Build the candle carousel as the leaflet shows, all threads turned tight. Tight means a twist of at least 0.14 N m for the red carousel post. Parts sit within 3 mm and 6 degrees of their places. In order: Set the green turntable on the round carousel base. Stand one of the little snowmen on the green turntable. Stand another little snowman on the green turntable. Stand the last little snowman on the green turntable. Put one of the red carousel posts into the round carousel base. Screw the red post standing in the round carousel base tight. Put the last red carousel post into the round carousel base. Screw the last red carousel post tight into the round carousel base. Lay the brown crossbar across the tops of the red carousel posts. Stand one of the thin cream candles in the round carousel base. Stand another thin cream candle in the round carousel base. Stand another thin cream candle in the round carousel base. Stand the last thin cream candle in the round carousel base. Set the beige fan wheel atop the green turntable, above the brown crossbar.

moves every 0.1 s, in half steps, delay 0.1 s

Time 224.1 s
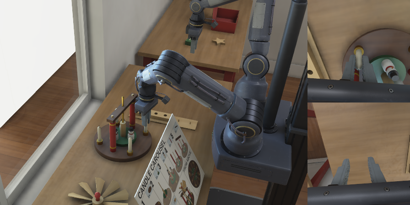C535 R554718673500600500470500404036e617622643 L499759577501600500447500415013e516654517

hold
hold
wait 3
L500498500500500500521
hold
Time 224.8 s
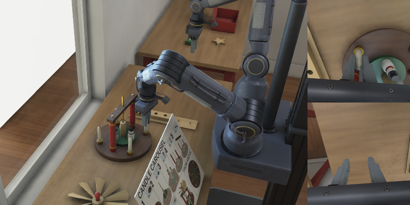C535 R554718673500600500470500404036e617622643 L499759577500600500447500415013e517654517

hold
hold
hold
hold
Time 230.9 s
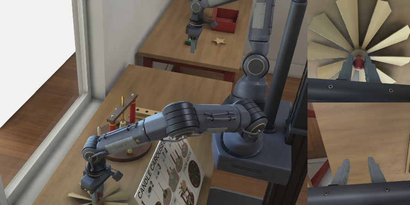C535 R554718673500600500470500404036e617622643 L457771482500600500447500415021e523670471

hold
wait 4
L502472504e508490496
L502444508
L502418522
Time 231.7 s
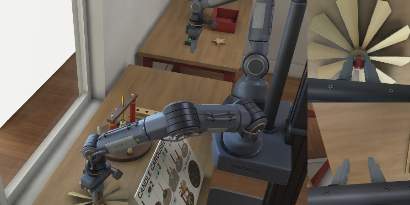C535 R554718673500600500470500404036e617622643 L457768483500600500447500415020e523670471

L503410540500498500500
L503402552500496500500
L503400554500496500500
L505402556500496500500
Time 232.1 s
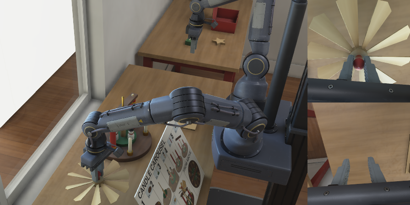C535 R554718673500600500470500404036e617622643 L458749491500600500449500414020e527659474

L505402558500496500500
L507408560500496500500e512470524
L507412564500496500500
L511420572500496500500
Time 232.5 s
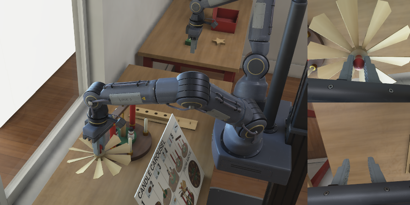C535 R554718673500600500470500404036e617622643 L458729503500600500452499413020e530650480

L515426580500496500500
L521436588500496500500
L522444592500494500500
L526452596
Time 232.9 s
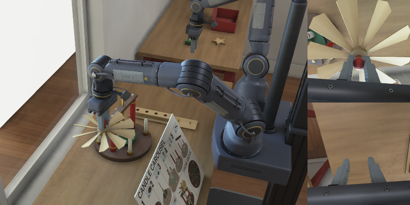C535 R554718673500600500470500404036e617623643 L461715520500600499454499411020e532645487

L526458596502496500500
L528460600502496500500
L528464602500496500500e483498542
L530476605500496498500
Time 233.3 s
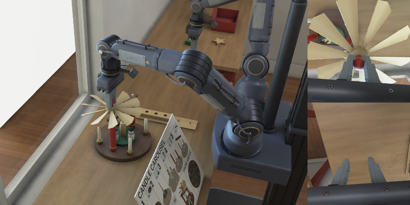C535 R554718673500600500470500404036e617623643 L467706541500600500457500410020e531641495

L530488605500496500500
L530502599500496500500
L530512591502496500500
L521524560
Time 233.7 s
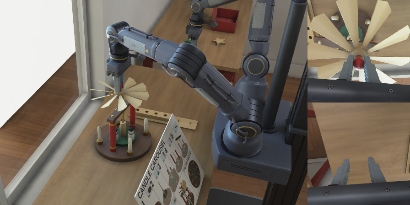C535 R554718673500600500470500404036e617622643 L473705562500600499460499408020e528642505

L511528530
L506520508500500500500
hold
L502500498
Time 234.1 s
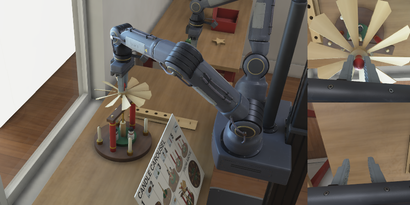C535 R554718673500600500470500404036e617622643 L475710569500600500461500408020e526643510

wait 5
L502498496
hold
hold
hold
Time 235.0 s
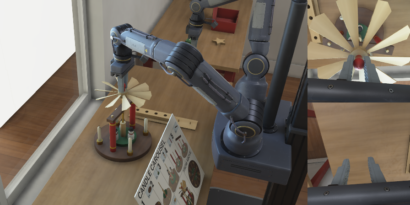C535 R554718673500600500470500404036e617622643 L475710568500600500461500408020e526643510

hold
L500500498500498500500
L500502500
L502504500
L502506498
L502508498
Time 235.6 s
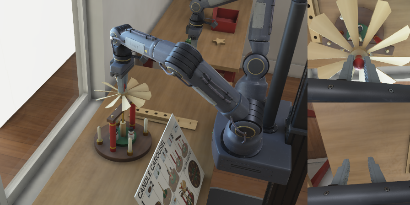C535 R554718673500600500470500404036e617622643 L474711569500600500461500408020e525643510

L500508498
L502508498
L502510498
L502510498
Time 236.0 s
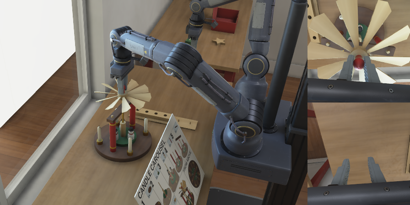C535 R554718673500600500470500404036e617622643 L474713568500600500462500408020e525644510

L502508498
L502508500
L502508500
L502506500
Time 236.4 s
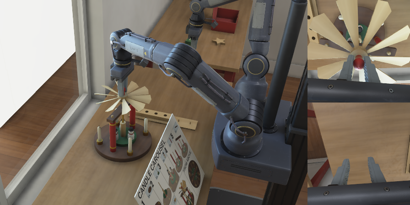C535 R554718673500600500470500404036e617622643 L474715568500600500462500408020e525644510

L502504498
L502504498
hold
hold
L502498498
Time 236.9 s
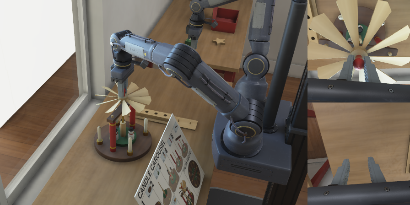C535 R554718673500600500470500404036e617622643 L475716568500600500462500408020e524644510

hold
hold
hold
L502498500500500500522
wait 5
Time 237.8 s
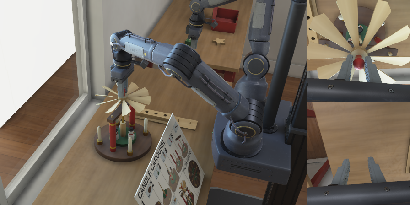C535 R554718673500600500470500404036e617622643 L475716569500600499462500408031e524644510

hold
hold
hold
hold
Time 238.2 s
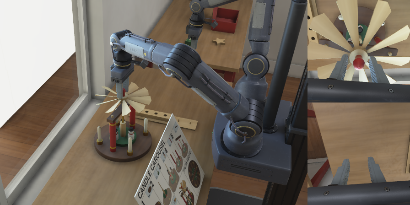C535 R554718673500600500470500404036e617622643 L475716569500600499462500408042e524644510

L502478496
L500456490
L498440476
L495438456
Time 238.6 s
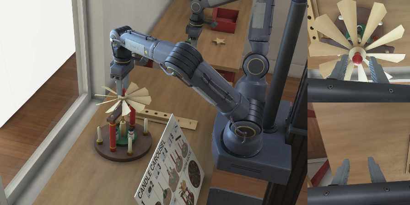C535 R554718673500600500470500404036e617622643 L474710567500600499461500408042e526643509

L489440432
L485446416
L482458404
L478472400
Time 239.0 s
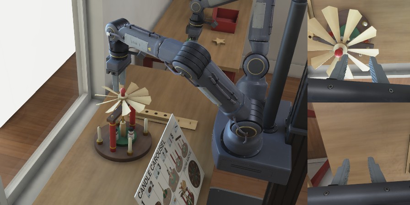C535 R554718673500600500470500404036e617622643 L472699553500600500462500408042e531639503

L474482398
L474488398e511504460
L474490396e509508460
L476492396
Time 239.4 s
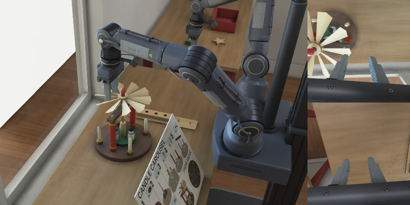C535 R554718673500600500470500404036e617622643 L466695532500600500462500408042e534638495

L478494402
L480494408
L485496428
L491498452
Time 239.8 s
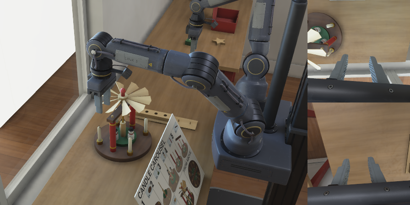C535 R554718673500600500470500404036e617622643 L461694512500600500462500408042e536640489

L494498476
hold
L502498500
hold
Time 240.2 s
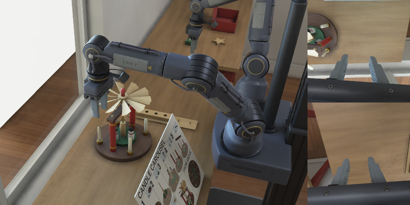C535 R554718673500600500470500404036e617622643 L460694507501600500462500408042e535641488

hold
hold
hold
hold
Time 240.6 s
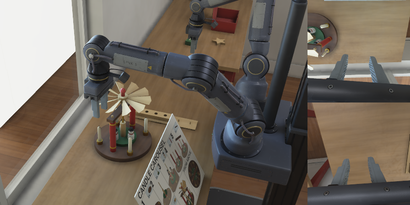C535 R554718673500600500470500404036e617622643 L460694507500600499462500408042e535641488

hold
hold
hold
hold
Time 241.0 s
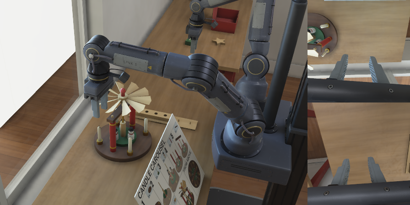C535 R554718673500600500470500404036e617622643 L460694508500600499462500408042e535641488

done
